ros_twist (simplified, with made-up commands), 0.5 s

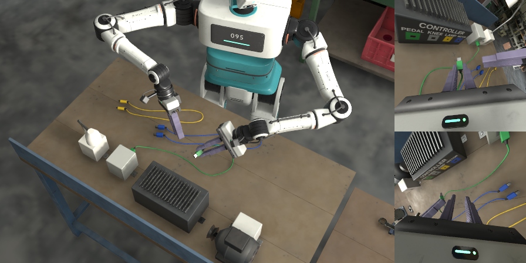R 452 -141 132, 30 34 -89, -65 -60 -45, 30. L 487 -38 103, 19 -77 -61, -37 -63 68, 17. Base. Camera 1412 267 1607, -55 -19 -82, -30 95 -2

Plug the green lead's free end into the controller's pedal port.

right_twist: {linear: {x: -0.044, y: -0.117, z: -0.070}, angular: {x: -0.23, y: 0.37, z: -0.54}}
right_gripper: {position: 0.030}
left_twist: {linear: {x: 0.070, y: 0.072, z: -0.021}, angular: {x: 0.60, y: -0.27, z: 0.23}}
left_gripper: {position: 0.000}
cmd_vel: {linear: {x: 0.000, y: 0.000}, angular: {z: 0.000}}
